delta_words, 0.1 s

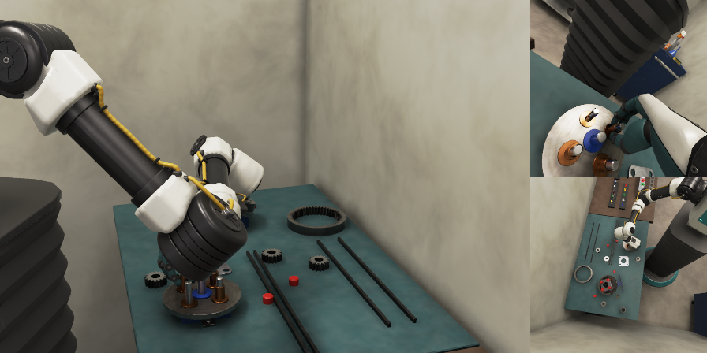R -159 585 1116, -4 100 -1, -98 -4 -19, 10, tips 15 33 124, 24 59 125, 7 59 125, -10 43 56, -22 41 51. Base. Camera 1491, 0 33 94, 100 1 0

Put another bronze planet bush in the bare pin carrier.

R down 1 tipaway 0 open 4t500497500i500503500m500503500r500499500l500500500 B500500500
